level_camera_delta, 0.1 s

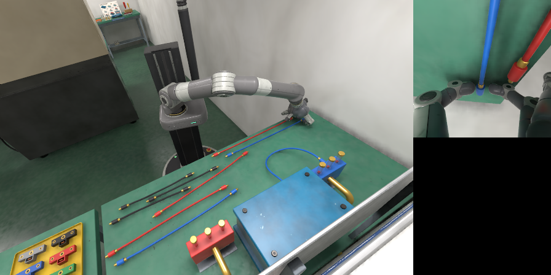R 495 806 904, 41 89 19, -48 3 88, 26, tips 0 -26 157, 30 124 157, 0 23 158, -30 122 159. Base. Camera 811, -9 70 71, 99 12 0

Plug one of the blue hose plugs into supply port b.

R499505499500500501493t500504501i500500500m500497502r500502498 B500500500
